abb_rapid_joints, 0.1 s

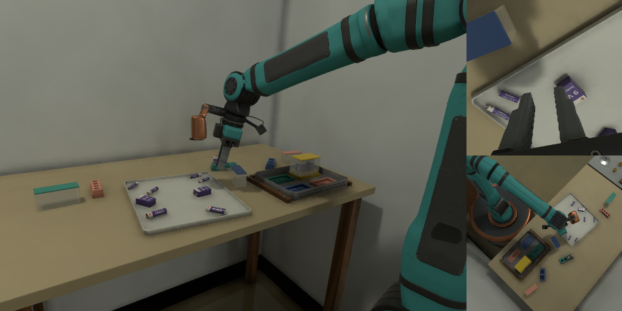R joints -23 -6 119 12 59 -58, 540 251 83, 5 22 -97, -97 24 0, 23. Camera -243 541 367, 88 -37 -29, -37 -93 6
MoveAbsJ [-23.4,-5.8,118.9,12.0,59.5,-58.5], vmax, fine, tool0;
g_MoveTo 22.9;

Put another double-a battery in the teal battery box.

MoveAbsJ [-30.5,-5.3,118.2,1.7,65.3,-39.6], vmax, fine, tool0;
